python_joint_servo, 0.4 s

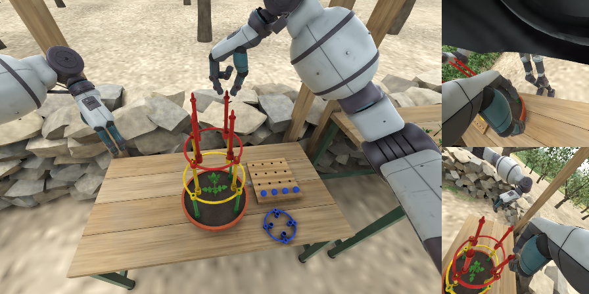R joints 79 26 -42 102 84 -93 -13, 635 12 644, -1 0 -100, 20 98 0, 8, tips 21 38 153, 23 78 155, 8 55 90. L joints 91 69 -80 96 124 -96 -97, 546 393 483, -2 -1 -100, 60 80 -2, 56, tips 22 -19 153, 33 -96 154, 9 -96 154. Torso joints 548. Head 3 46. Camera 136 4 909, 70 4 -72, 5 -100 0
right.servo_j([1.379, 0.451, -0.740, 1.786, 1.466, -1.626, -0.222])
right.gripper.move(0.008)
right.move_thumb(0.021, 0.038, 0.153)
right.move_index(0.023, 0.078, 0.155)
right.move_middle(0.008, 0.055, 0.090)
left.servo_j([1.582, 1.198, -1.404, 1.675, 2.158, -1.675, -1.701])
left.gripper.move(0.056)
left.move_thumb(0.022, -0.019, 0.153)
left.move_index(0.033, -0.096, 0.154)
left.move_middle(0.009, -0.096, 0.154)
torso.move(0.548)
head.move(0.051, 0.800)

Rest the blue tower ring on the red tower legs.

right.servo_j([1.432, 0.435, -0.725, 1.760, 1.496, -1.661, -0.204])
right.gripper.move(0.007)
right.move_middle(0.008, 0.054, 0.092)
left.servo_j([1.581, 1.197, -1.405, 1.674, 2.158, -1.675, -1.702])
left.move_thumb(0.022, -0.020, 0.153)
left.move_index(0.033, -0.096, 0.155)
